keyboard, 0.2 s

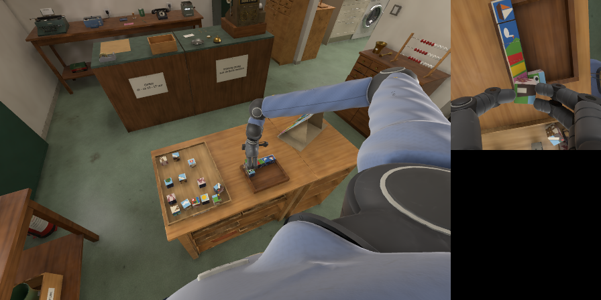R 131 852 616, 0 100 1, 10 1 -100, 32, tips 0 -29 159, 15 25 161, -15 25 161. Base. Head -28 50. Camera 958, 0 77 64, 100 0 0

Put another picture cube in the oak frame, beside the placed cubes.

> d34 s10 q10 x15
